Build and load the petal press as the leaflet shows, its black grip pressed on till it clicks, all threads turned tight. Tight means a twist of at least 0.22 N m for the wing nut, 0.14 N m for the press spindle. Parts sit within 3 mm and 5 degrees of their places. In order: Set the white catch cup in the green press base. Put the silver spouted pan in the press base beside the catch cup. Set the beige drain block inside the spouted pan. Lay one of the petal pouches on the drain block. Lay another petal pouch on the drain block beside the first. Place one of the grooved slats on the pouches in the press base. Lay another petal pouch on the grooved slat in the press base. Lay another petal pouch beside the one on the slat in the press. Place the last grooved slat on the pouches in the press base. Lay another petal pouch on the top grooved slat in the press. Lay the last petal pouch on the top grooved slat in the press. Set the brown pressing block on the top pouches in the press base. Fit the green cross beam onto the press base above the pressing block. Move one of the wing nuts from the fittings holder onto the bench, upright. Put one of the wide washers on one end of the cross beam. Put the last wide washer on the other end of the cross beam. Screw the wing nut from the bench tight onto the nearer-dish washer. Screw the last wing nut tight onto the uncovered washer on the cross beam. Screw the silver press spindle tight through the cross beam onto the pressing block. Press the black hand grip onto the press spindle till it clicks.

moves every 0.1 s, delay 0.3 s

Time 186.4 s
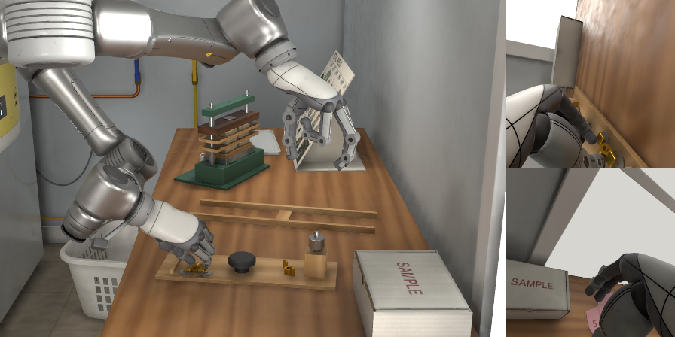C518 R521586532500600500586500449066t512510634i526592636m507592635r489544571e434530482 L471654580530576557410504543006t516466634i517433636m507453580r489456572e427628649

L496499497t500499500e506494497
L495499496e506493496
L496500496e506493495
L496502496e506494496
L497502497t500499500e506494496
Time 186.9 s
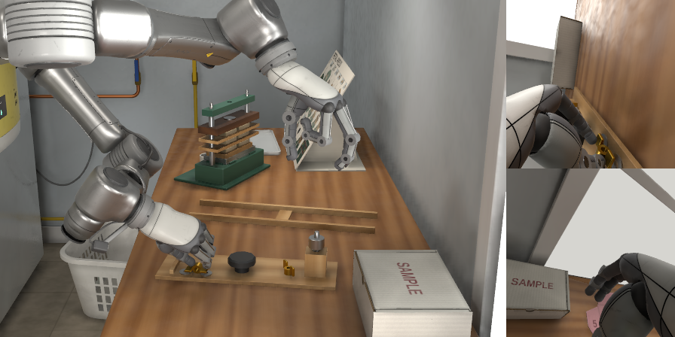C518 R522586532500600500586500449066t512510634i526592636m507592635r489544571e434530482 L470653579530576557410504543007t516466634i517433636m507453580r489456572e431625648

L497502497e506494497
L498503498t500498500e505494497
L498503498e505494498
L498503498e505494498
Li500502499e506494499
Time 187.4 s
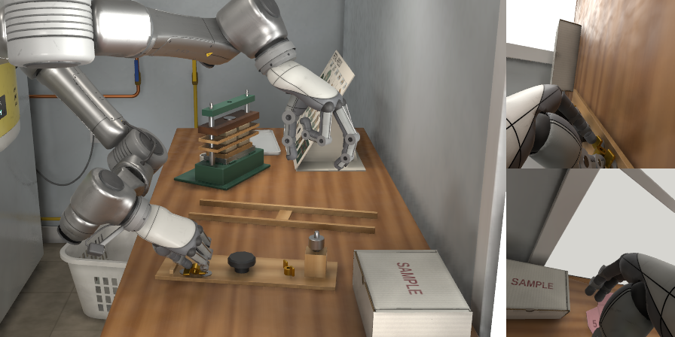C518 R521586532500600500586500449066t512510634i526592636m507592635r489544571e434530482 L469654577531576557410504543008t516467635i516432636m507453580r489456572e434621646

L499500500t500497499
L499496502i500503499
L499495502t501496499
hold
Lt500499500i500502500
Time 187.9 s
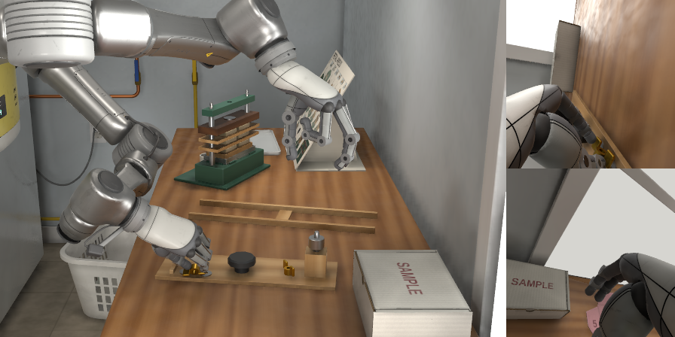C518 R522587532500600500586500449066t512510634i526592636m507592635r489544571e434530482 L469654576530576557410504543008t516467635i516432635m507453581r489456572e437619646

Lt500501500
Lt500502500i500501500
Li500499500
Li500498500
L499493501499501501500t499503500i499496500
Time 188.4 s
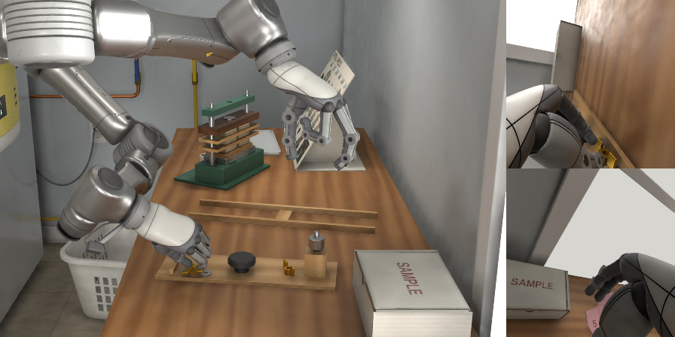C518 R521586532500600500586500449066t512510634i526592636m507592635r489544571e434530482 L469653577530576557410504543004t516465634i517435635m507453580r489456572e437619646

L499486502498504501500
L499486504496512503500e512492522
L498492506493523505500i500499500
L498496507491530508500
L497497508491533509500
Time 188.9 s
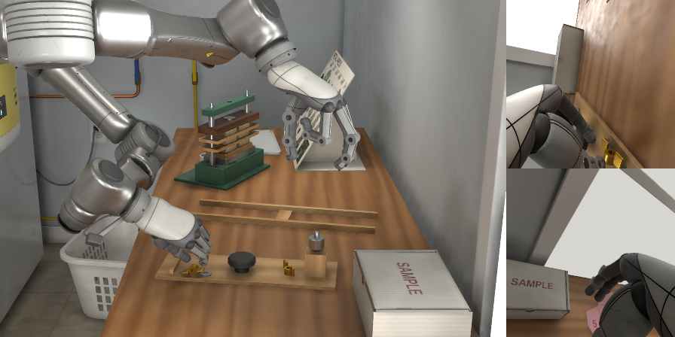C518 R521586532500600500586500449066t512510634i526592636m507592635r489544571e434530482 L469650577532578554411504546009t516468634i516432635m507453581r489456572e437618647

L498497508491534511500e513482560
L498498507492534512500e512476558
L499498507494534513500e513469552
L500498506495534513500
L500498506497534514500
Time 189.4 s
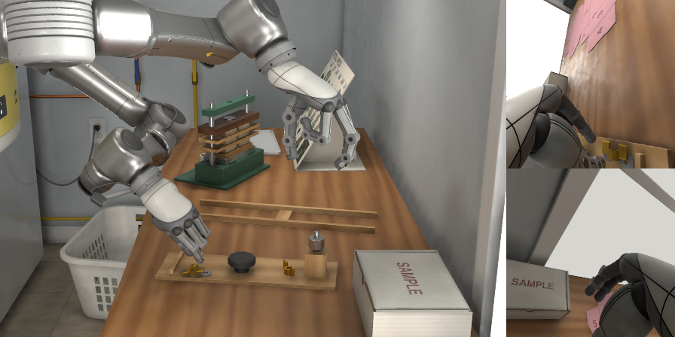C518 R521586532500600500586500449066t512510634i526592636m507592635r489544571e434530482 L469649578539590519452502588010t516468634i517431635m507453581r489456572e446610678

L501497506498534515500
L501499505499527512500
L501503503499518509500
L500505501499510505500
hold
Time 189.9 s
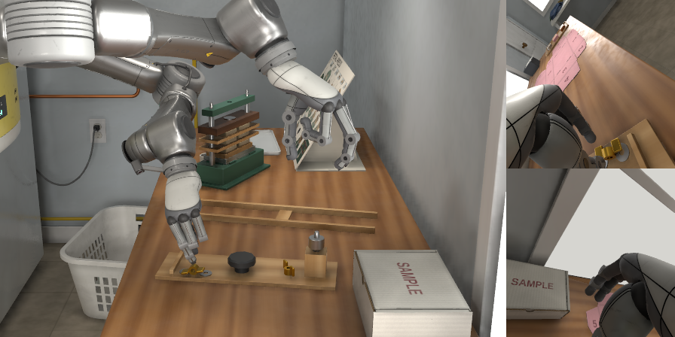C518 R522586532500600500586500449066t512510634i526592636m507592635r489544571e434530482 L468649580523597498507500600010t516468634i517431635m507453581r489456572e454588693

hold
L499499502
hold
L499503501
L499509501
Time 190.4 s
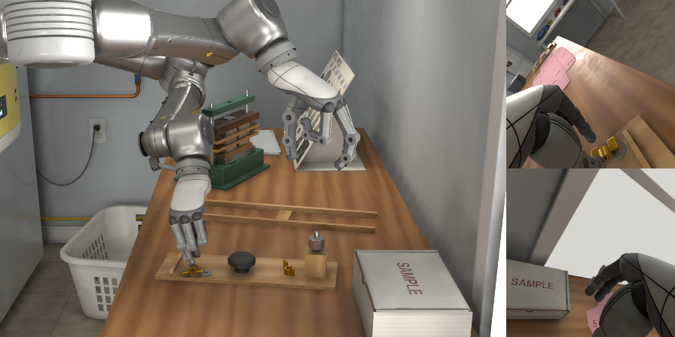C518 R521586532500600500586500449066t512510634i526592636m507592635r489544571e434530482 L468650580518598495515502599010t516468634i517431635m507453581r489456572e456583692

L499511501
L498510501
L498505501
L499502501
hold
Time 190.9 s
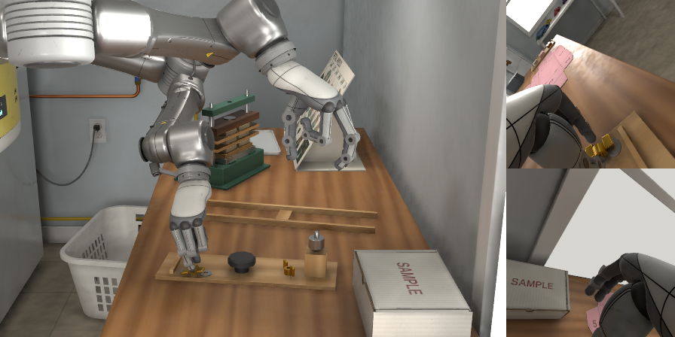C518 R522586532500600500586500449066t512510634i526592636m507592635r489544571e434530482 L468654580518598496515502599010t516468634i517431635m507453581r489456572e455586692

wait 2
Lt500497500i500503500
Lt500496500i500504500
hold
Lt500496500i500504500
Li500504500
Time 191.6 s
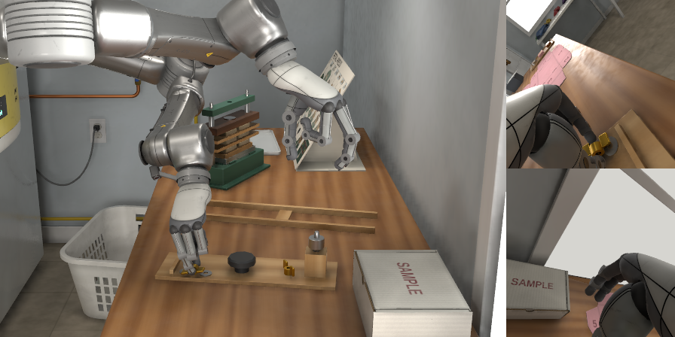C518 R521586532500600500586500449066t512510634i526592636m507592635r489544571e434530482 L468655580518598495515502599006t516466634i517434635m507453580r489456572e455586692

Lt500497500i500504500
Lt500501500i500501500
Lt500495498i501505498m500500499r500500499
Lt501490497i502510497m500500496r500500497
Lt501487496i502511496
Lt501488496m500500497r500500497
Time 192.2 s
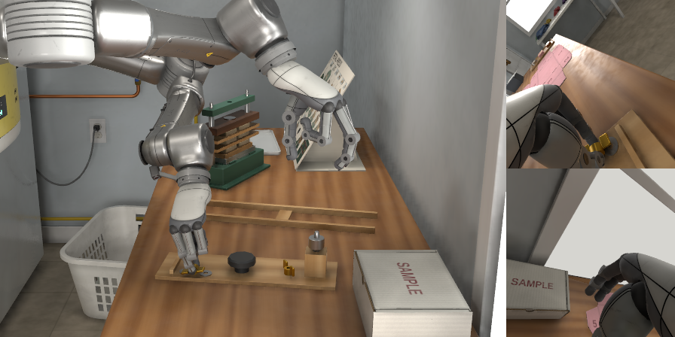C518 R521586532500600500586500449066t512510634i526592636m507592635r489544571e434530482 L468655580518598495515502599002t516463634i517437636m507453580r489456572e455586692

Lt501488497i502512496m500500497r500500497
L499497501t501488497m500500497r500500497
L499495501t501488497m500500497r500500497
L499492501t501488496m500500497r500499497
L499490501
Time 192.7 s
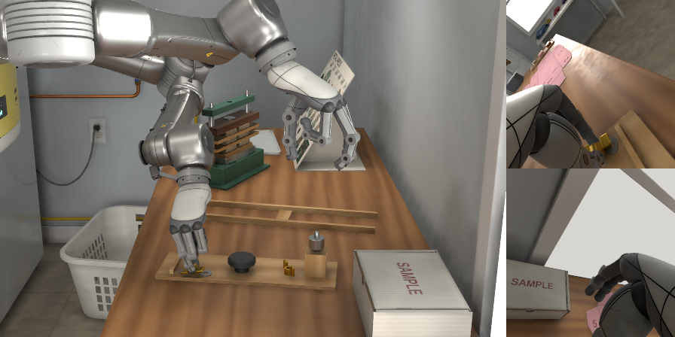C518 R521586532500600500586500449066t512510634i526592636m507592635r489544571e434530482 L468655580518598495515502599000t517462634i518438635m507453575r489456567e455586692

L499491501t501488496m500500497r500499497
hold
L499498501t501489496m500500497r500499498
hold
L499499501501500500500t501489496m500499498r500499499
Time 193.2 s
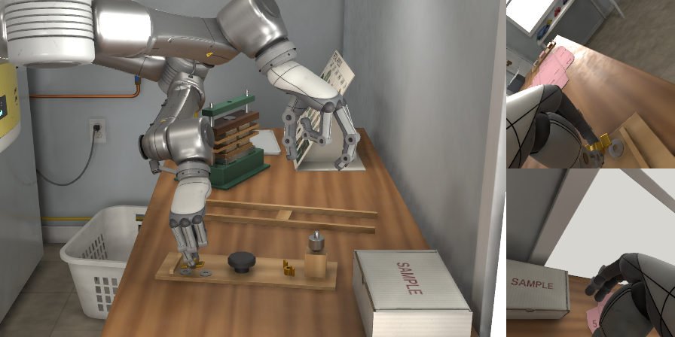C518 R521586532500600500586500449066t512510634i526592636m507592635r489544571e434530482 L468651580518598495515502599000t517461634i518438636m507452571r489455562e456584692

L499497502502501500500
L500493503505502500500
L502493507512505500500
L504497512519509499500
L506500515524511498500
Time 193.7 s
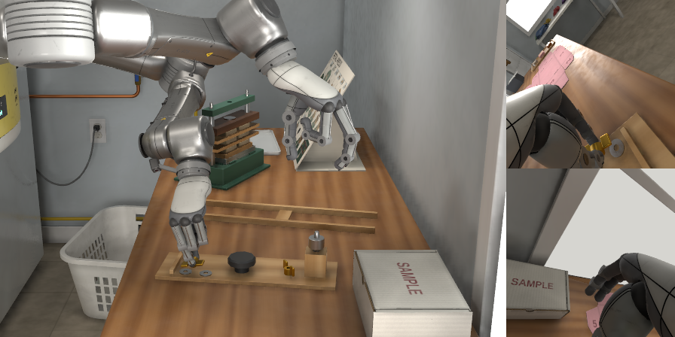C518 R521586532500600500586500449066t512510634i526592636m507592635r489544571e434530482 L468651580518598497516500599000t517461634i518438636m507452568r489454560e456583692

L505501516527512497500e514456458
L505501516526511496500e510465457
L504502514522509496500e506475462
L502505510515506497500e502492475
L500509506508503498500e500503486
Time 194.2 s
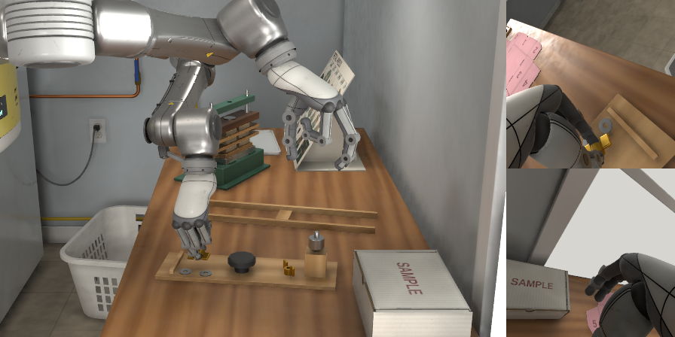C518 R522587532500600500586500449066t512510634i526592636m507592635r489544571e434530482 L472650588524593529531464588000t517461634i518438636m507451568r489454560e464561674

L499509503e500505491
L499507502e500505495
L499502500
hold
hold
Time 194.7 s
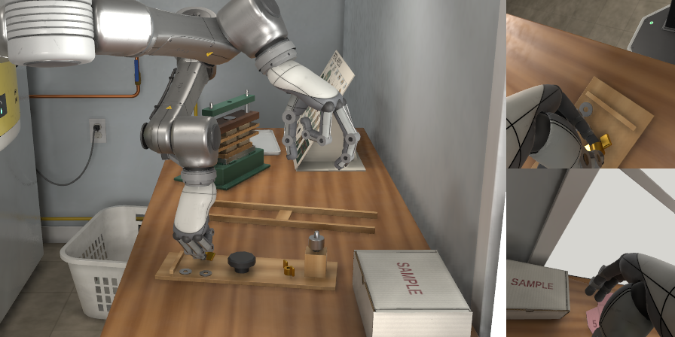C518 R521587532500600500586500449066t512510634i526592636m507592635r489544571e434530482 L473654592529585544535448577000t517461634i518438636m507451568r489454560e465560667

L499499501
Lt502490497i501511496
Lt501495499i500505499
L499498500t500501500i501500500
Li501500500
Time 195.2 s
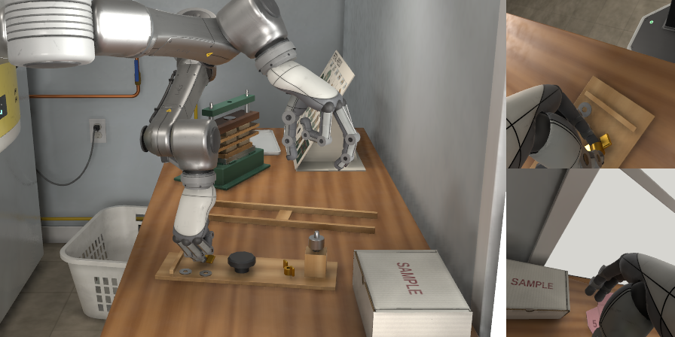C518 R521586532500600500586500449066t512510634i526592636m507592635r489544571e434530482 L473654592529585544535448578000t517461634i518438636m507451568r489454560e465560667

L498497500t500501500i500500499
L498496499i500499500
L497494498t500501500i500498500
L496491496t499505500i499493500m500500502r500501502
L495488495t498509500i498490499r500502505
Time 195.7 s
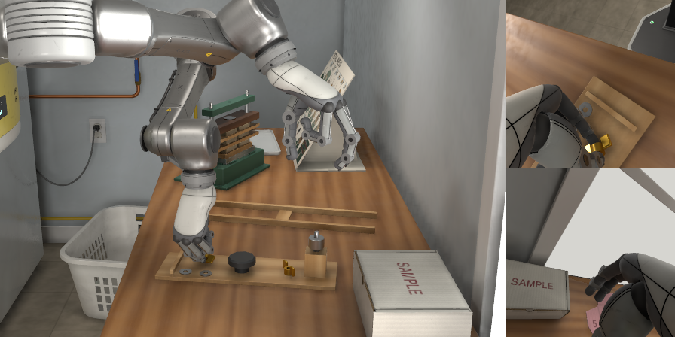C518 R521586532500600500586500449066t512510634i526592636m507592635r489544571e434530482 L473654592529585544535448578003t516463634i518437636m507451568r489454560e465559667

L496486496499498499500t498511500i498489500m500501507r500501506
L498484499497496499500t498512500i499489500m500501504r500501506
L500487502493490496500t498512500i500490500m500501507r500501505
L500494504489484493500t498509500i500491500m500500506r500501504
L499500505487480490500t499505500i500495500
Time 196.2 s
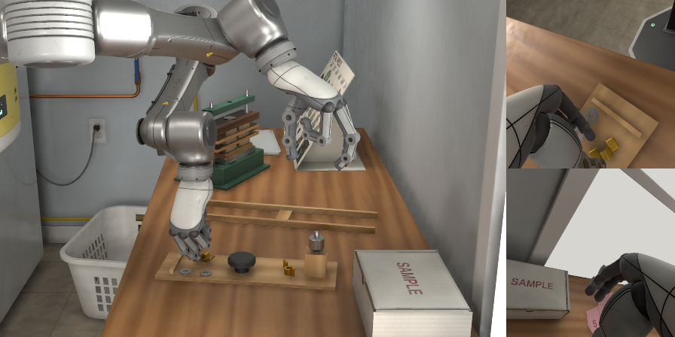C518 R521586532500600500586500449066t512510634i526592636m507592635r489544571e434530482 L471649590529585544534448579019t515474634i516425635m507452573r489455566e465556667

L499501504487478488500m500500503
L499501503488477486500r500500501
L499501502489476484500
L498501502491476483500
L498501502493476482500
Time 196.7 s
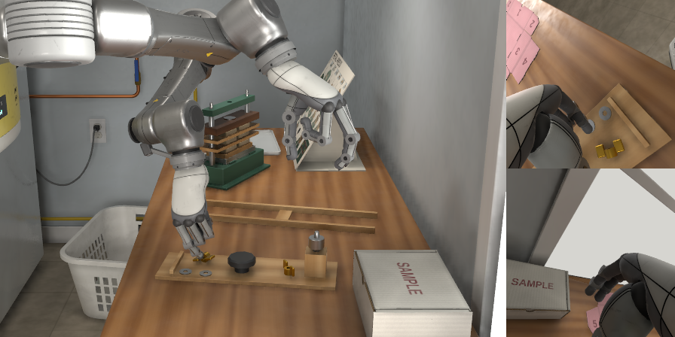C518 R522586532500600500586500449066t512510634i526592636m507592635r489544571e434530482 L472646590530588537505460592034t513484634i516415635m507453580r489456571e464562678

L499502502496475481500
L499502501498474480500
L499502500499473480500e494528464
L499503500501473480500
L500503500504473481500
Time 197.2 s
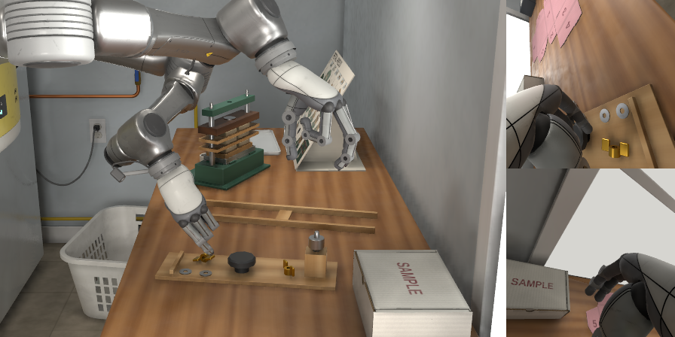C518 R521586532500600500586500449066t512510634i526592636m507592635r489544571e434530482 L472647591539584539456480588034t513485634i516415635m507453580r489456571e460580678

L500503500506474482500e489521453
L499506500505480486500e492510461
L499511500503489492500e495504475
L499510501502495497500e498501488
L499505501
